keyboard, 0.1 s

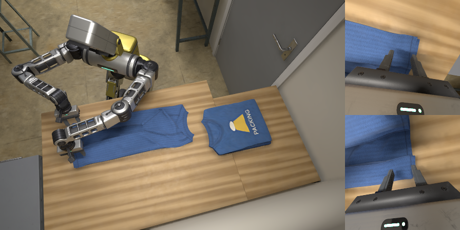R -508 1165 406, 9 93 -36, -97 -1 -25, 47. L -461 1163 241, 4 99 -16, -97 0 -24, 47. Base. Camera 1223, 2 93 38, 100 -3 0

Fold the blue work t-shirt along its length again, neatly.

R> f3 w1 L> a3 f4 s2
